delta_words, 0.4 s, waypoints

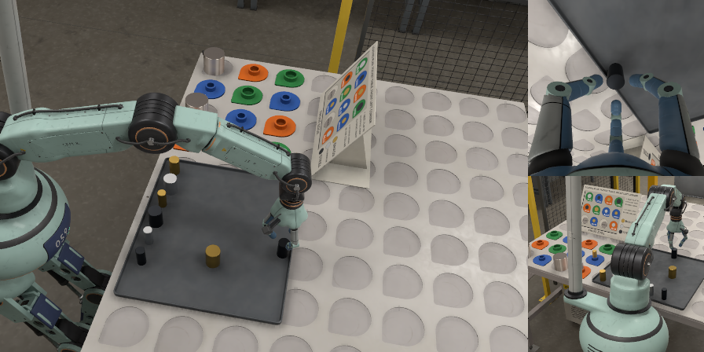R 145 1205 880, 0 100 0, -34 0 94, 45, tips 0 -30 146, 26 15 147, -26 15 146. Base. Camera 1292, 5 74 67, 100 -7 0

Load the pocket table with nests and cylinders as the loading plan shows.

R right 1 down 26 near 1 close 1t500501500i499499499m501499500 B500500500
